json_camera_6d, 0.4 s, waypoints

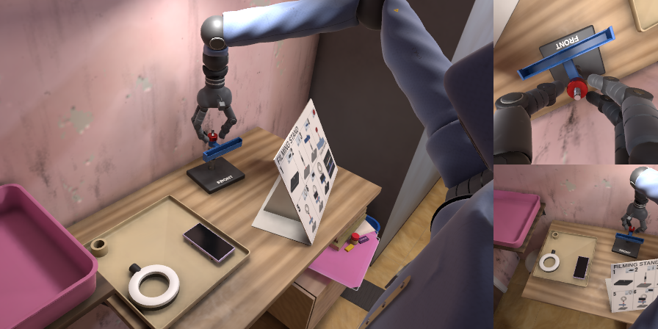R -111 -102 1300, -7 81 58, -95 11 -28, 35, tips 0 -29 176, 15 28 178, -15 28 178. Base. Camera 851, 8 -81 -58
{"arm": {"position": [-0.111, -0.102, 1.300], "rotation": [0.289, 0.575, -0.766, -0.955, 0.112, -0.276], "gripper": 0.035, "thumb": [0.000, -0.029, 0.176], "index": [0.015, 0.028, 0.178], "middle": [-0.015, 0.028, 0.178]}, "base": [0.000, 0.000, 0.000]}

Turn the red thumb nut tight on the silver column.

{"arm": {"position": [-0.112, -0.104, 1.300], "rotation": [0.900, 0.305, -0.312, -0.431, 0.502, -0.750], "gripper": 0.036, "thumb": [0.000, -0.030, 0.177], "index": [0.015, 0.029, 0.178], "middle": [-0.015, 0.028, 0.178]}, "base": [0.000, 0.000, 0.001]}
